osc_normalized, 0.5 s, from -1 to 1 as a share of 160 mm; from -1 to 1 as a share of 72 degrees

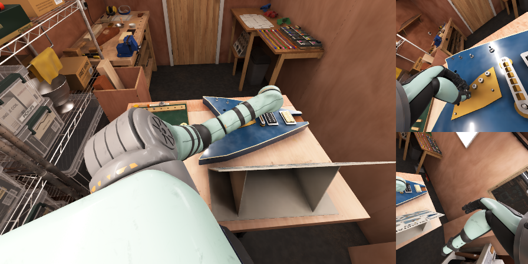R 340 38 574, 0 0 -100, 100 0 0, 81, tips 13 -10 103, 18 89 104, 3 90 105. L 482 451 65, 0 0 -100, 10 -100 0, 3, tips 13 -32 104, 20 -46 105, 6 -47 106. Base. Head 60 49. Camera 33 70 604, 32 57 -75, 87 -50 0

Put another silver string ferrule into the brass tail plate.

[0.000, 0.000, 0.000, 0.000, 0.000, 0.000, -1.00, 0.000, 0.000, 0.000, 0.000, 0.000, 0.000, 0.000, 0.000, 0.000, -0.001, 0.003, -0.032, 0.000, 0.000, 0.000, 1.00, 0.000, 0.000, 0.000, 0.000, 0.000, 0.000, 0.000, 0.000, 0.000, 0.000, 0.000, 0.000, 0.000, 0.000]
